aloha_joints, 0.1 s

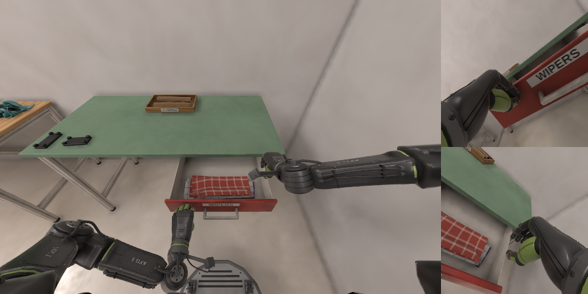R joints 98 51 -123 132 22 -70 104, 451 -179 935, 21 0 -98, 98 -1 21, 28, tips 15 25 124, 21 68 126, 4 68 125, -13 69 122, -28 71 109. L joints 37 36 -116 113 -56 -99 114, 349 119 790, 71 1 -71, -71 1 -71, 0, tips 15 -42 124, 22 -51 126, 4 -51 125, -12 -51 122, -28 -53 109. Torso joints 447. Base. Head 0 45. Camera 103 -1 1418, 71 0 -71, 0 -100 0
[0.637, 0.629, -2.022, 1.964, -0.983, -1.736, 1.986, 0.00, 0.015, -0.042, 0.124, 0.022, -0.051, 0.126, 0.004, -0.051, 0.125, -0.012, -0.051, 0.122, -0.028, -0.053, 0.109, 1.707, 0.889, -2.141, 2.300, 0.391, -1.222, 1.813, 0.29, 0.015, 0.025, 0.124, 0.021, 0.068, 0.126, 0.004, 0.068, 0.125, -0.013, 0.069, 0.122, -0.028, 0.071, 0.109, 0.447, 0.000, 0.000, 0.000, -0.001, 0.786]

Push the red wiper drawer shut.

[0.644, 0.632, -1.993, 1.946, -0.969, -1.699, 1.989, 0.00, 0.016, -0.045, 0.123, 0.021, -0.048, 0.125, 0.004, -0.050, 0.125, -0.012, -0.051, 0.122, -0.028, -0.053, 0.109, 1.707, 0.889, -2.142, 2.299, 0.390, -1.222, 1.814, 0.29, 0.015, 0.025, 0.124, 0.021, 0.068, 0.126, 0.004, 0.068, 0.125, -0.013, 0.069, 0.122, -0.028, 0.071, 0.109, 0.447, 0.000, 0.000, 0.000, -0.001, 0.786]
